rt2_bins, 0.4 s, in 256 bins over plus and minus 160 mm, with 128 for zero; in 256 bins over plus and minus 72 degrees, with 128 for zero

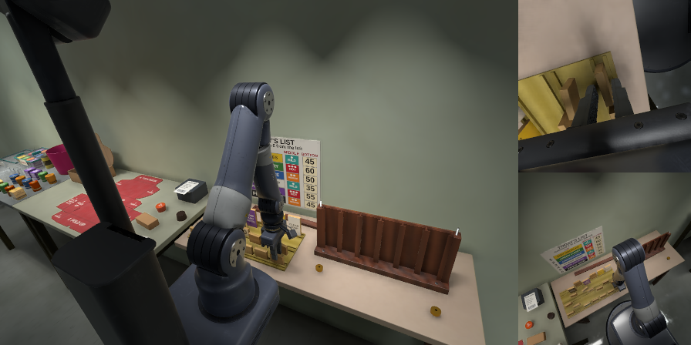R 336 2 46, 0 -1 -100, -100 1 0, 22. Base. Camera -293 -367 764, 75 48 -46, 49 -87 -11

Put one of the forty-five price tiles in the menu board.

0 128 128 123 128 128 128 205 128 128 128
